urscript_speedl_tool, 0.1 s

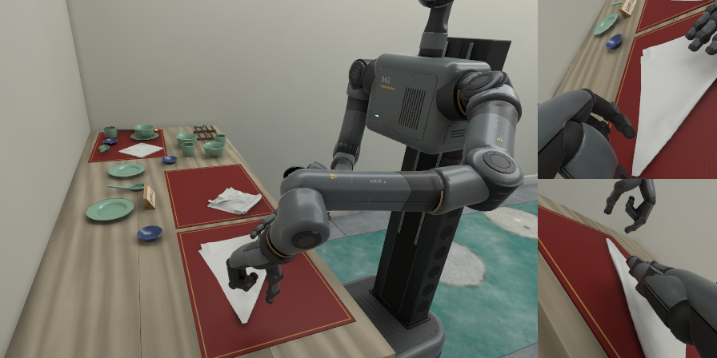R 65 540 740, -21 94 -27, -61 -34 -72, 28, tips 58 103 74, 33 143 96, 6 153 101, -22 144 97. L -4 464 488, 6 100 -3, 85 -7 -52, 28, tips 17 -16 123, 26 -78 125, 6 -43 75, -13 -40 66. Base. Camera 1319, 2 42 91, 100 -5 0

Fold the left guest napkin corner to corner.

speedl(in_tool([0.000, 0.000, 0.000, 0.00, 0.00, 0.00]), a=5) # right
rq_move(181) # right
set_thumb([0.000, 0.000, 0.000]) # right
set_index([0.000, 0.000, 0.000]) # right
set_middle([0.000, 0.000, 0.000]) # right
set_ring([0.000, 0.000, 0.000]) # right
speedl(in_tool([0.000, 0.000, 0.000, 0.00, 0.00, 0.00]), a=5) # left
rq_move(180) # left
set_thumb([0.000, 0.000, 0.000]) # left
set_index([0.000, 0.000, 0.000]) # left
set_middle([0.000, 0.000, 0.000]) # left
set_ring([0.000, 0.000, 0.000]) # left
set_base([0.000, 0.000, 0.00])
